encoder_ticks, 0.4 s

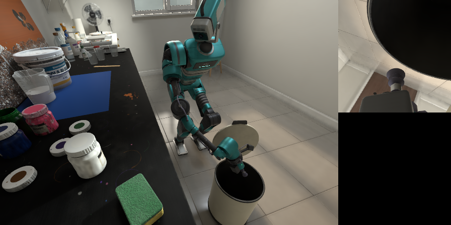R joints 93 11 -75 40 -105 32 -87, 624 11 422, 41 41 -82, -84 -18 -51, 40. Torso joints 163. Camera 939 -441 1106, -79 21 -57, 29 96 -4
3103,2174,1193,2507,853,2415,1057,40,163

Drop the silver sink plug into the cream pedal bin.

3167,2208,1180,2598,823,2485,1153,40,163
